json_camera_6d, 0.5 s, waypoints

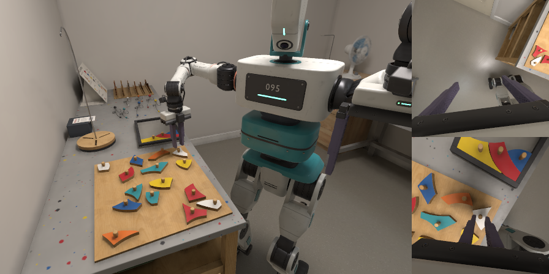R -128 31 1051, 2 89 46, 78 -30 55, 26. L 300 79 409, 2 89 46, -78 -28 57, 128. Base. Camera 573, -2 -89 -46
{"right": {"position": [-0.128, 0.031, 1.051], "rotation": [-0.631, -0.347, 0.694, 0.775, -0.302, 0.554], "gripper": 0.026}, "left": {"position": [0.300, 0.079, 0.409], "rotation": [-0.630, 0.364, -0.686, -0.777, -0.277, 0.566], "gripper": 0.128}, "base": [0.000, 0.000, 0.000]}

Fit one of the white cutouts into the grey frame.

{"right": {"position": [-0.129, 0.056, 1.065], "rotation": [-0.631, -0.347, 0.694, 0.775, -0.302, 0.555], "gripper": 0.026}, "left": {"position": [0.300, 0.079, 0.409], "rotation": [-0.630, 0.365, -0.686, -0.777, -0.277, 0.566], "gripper": 0.128}, "base": [0.000, 0.000, 0.000]}
